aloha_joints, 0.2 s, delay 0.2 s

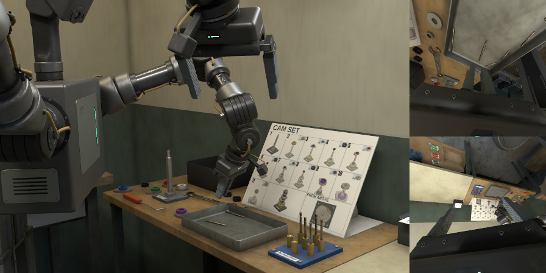R joints -3 131 16 94 -53 66 68, 444 -428 454, 21 53 -82, -93 37 0, 110. L joints 112 9 -131 98 -74 33 -50, 460 217 104, -32 32 -89, -62 -78 -6, 15. Torso joints 725. Base. Camera 384 -1127 502, 2 99 -17, 100 -3 -3
[1.950, 0.153, -2.282, 1.715, -1.288, 0.571, -0.873, 0.13, -0.053, 2.282, 0.271, 1.648, -0.922, 1.149, 1.184, 1.00, 0.725, 0.000, 0.000, 0.000]

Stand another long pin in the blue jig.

[1.862, 0.087, -2.378, 1.619, -1.241, 0.627, -0.957, 0.13, -0.049, 2.283, 0.270, 1.648, -0.924, 1.152, 1.184, 1.00, 0.724, 0.000, 0.000, 0.000]
